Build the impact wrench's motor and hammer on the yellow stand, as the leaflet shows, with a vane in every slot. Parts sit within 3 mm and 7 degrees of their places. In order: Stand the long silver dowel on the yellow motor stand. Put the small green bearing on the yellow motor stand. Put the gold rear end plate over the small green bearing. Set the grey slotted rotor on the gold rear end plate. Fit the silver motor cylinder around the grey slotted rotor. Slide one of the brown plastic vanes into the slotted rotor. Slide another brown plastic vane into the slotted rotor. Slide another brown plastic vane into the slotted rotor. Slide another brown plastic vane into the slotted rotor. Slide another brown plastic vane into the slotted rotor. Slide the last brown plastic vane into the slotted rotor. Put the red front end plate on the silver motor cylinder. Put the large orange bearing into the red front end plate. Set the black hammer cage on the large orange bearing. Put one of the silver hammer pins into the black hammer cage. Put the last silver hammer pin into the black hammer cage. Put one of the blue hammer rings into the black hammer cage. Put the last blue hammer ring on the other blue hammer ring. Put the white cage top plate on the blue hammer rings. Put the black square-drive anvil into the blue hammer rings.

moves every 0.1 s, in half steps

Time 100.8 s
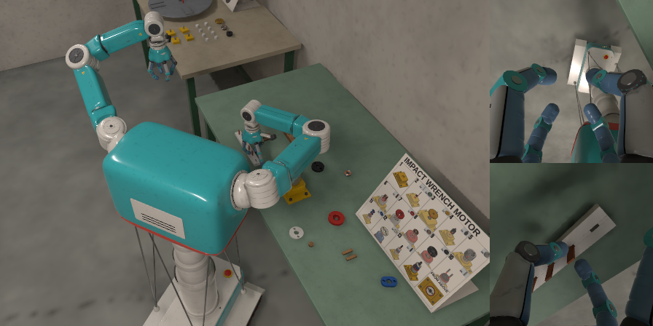C547 R498821573500600500409500459014t500486623i596500609m500514623r404500609e553757527 L413748605500600500587500550043t500528623i528500623m500472623r471500623e348720588

R500498498
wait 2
Rt500504500m500495500
hold
Rt500504500m500495500
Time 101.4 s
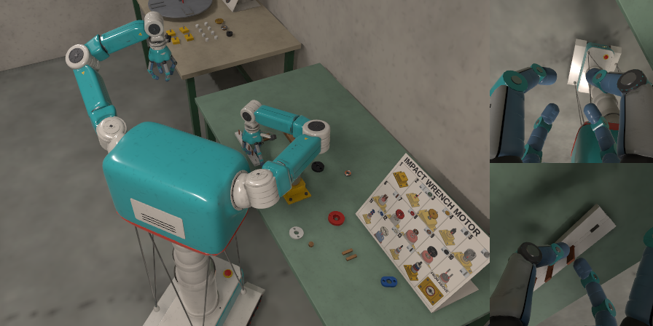C547 R498822573500600500409500459009t500489623i596500609m500511623r404500609e553757526 L413748605500600500587500550043t500528623i528500623m500472623r471500623e348720588

Rt500504500m500494500
Rt500504500m500495500
Rt500504500m500494499
Rt500505500m500495499
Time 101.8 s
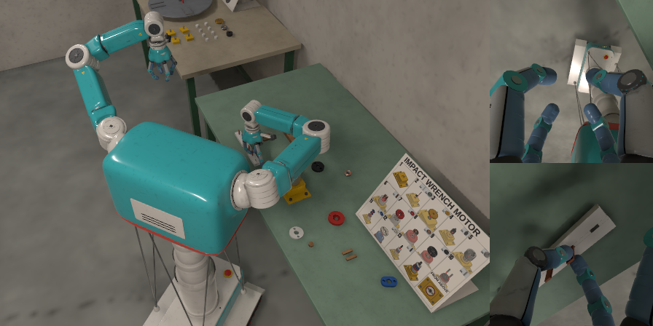C547 R498822573500600500409500459000t500493623i596500609m500507624r404500609e553757526 L413748605500600500587500550043t500528623i528500623m500472623r471500623e348720588

Rt500502498m500495497
Rt500505496i498500502m500490494r502500501
Rt500508494i495500504m500485490r505500504
Ri493500506m500487492r505500504
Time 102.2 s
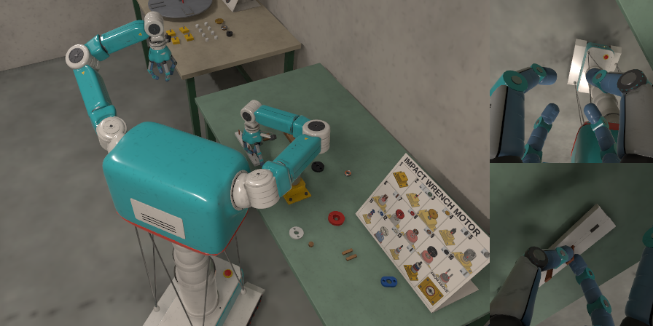C547 R498822573500600500409500459000t500493623i594500610m500505623r406500611e553757526 L413748605500600500587500550043t500528623i528500623m500472623r471500623e348720588

Rr505500504
R500490498i495500504r505500504
R500476498i495500504r506500504
R500460498
